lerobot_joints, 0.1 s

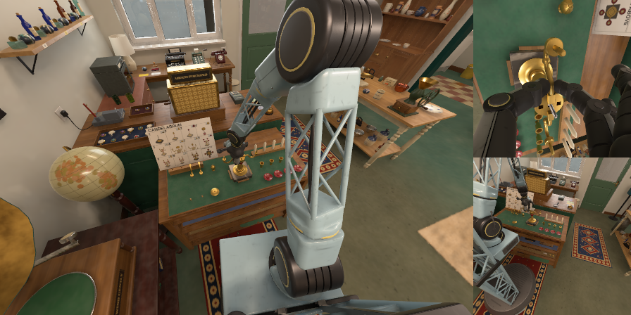R joints -1 24 13 127 -32 12 34, 637 122 197, 31 5 -95, 94 15 32, 2, tips 0 -14 175, 30 95 176, 0 11 178, -30 95 176. Torso joints 536. Base. Head -8 49. Camera 17 193 909, 65 -9 -75, -14 -99 0
{"j1.pos": -0.7, "j2.pos": 24.2, "j3.pos": 13.5, "j4.pos": 127.2, "j5.pos": -32.0, "j6.pos": 12.5, "j7.pos": 33.5, "grip.pos": 1, "thumb_x.pos": 0.0, "thumb_y.pos": -14.3, "thumb_z.pos": 175.0, "index_x.pos": 30.3, "index_y.pos": 94.8, "index_z.pos": 176.2, "middle_x.pos": 0.0, "middle_y.pos": 10.8, "middle_z.pos": 178.0, "ring_x.pos": -30.3, "ring_y.pos": 94.8, "ring_z.pos": 176.5, "t1.pos": 535.8, "forward.pos": 0.0, "left.pos": 0.0, "turn_left.pos": 0.0, "pan.pos": -8.0, "tilt.pos": 48.9}

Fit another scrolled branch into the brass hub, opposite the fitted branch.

{"j1.pos": -0.5, "j2.pos": 24.2, "j3.pos": 13.7, "j4.pos": 127.2, "j5.pos": -31.9, "j6.pos": 12.5, "j7.pos": 33.4, "grip.pos": 0, "thumb_x.pos": 0.0, "thumb_y.pos": -14.3, "thumb_z.pos": 174.0, "index_x.pos": 30.3, "index_y.pos": 94.9, "index_z.pos": 176.2, "middle_x.pos": 0.0, "middle_y.pos": 9.8, "middle_z.pos": 178.0, "ring_x.pos": -30.3, "ring_y.pos": 94.7, "ring_z.pos": 176.6, "t1.pos": 535.8, "forward.pos": 0.0, "left.pos": 0.0, "turn_left.pos": 0.0, "pan.pos": -8.1, "tilt.pos": 48.9}
